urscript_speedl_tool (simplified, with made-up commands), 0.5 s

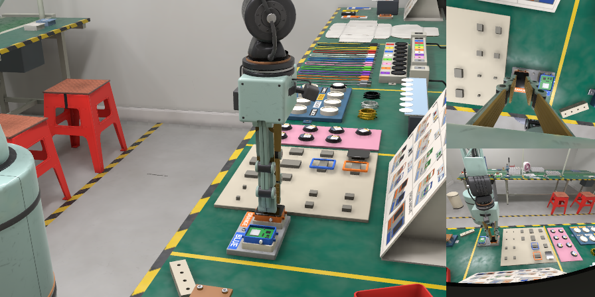R 68 503 1016, 0 100 0, -28 0 -96, 26. Camera 1371, -1 37 93, 100 4 0

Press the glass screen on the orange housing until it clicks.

speedl(in_tool([0.000, 0.000, 0.024, 0.00, 0.00, 0.00]), a=5)
rq_move(217)
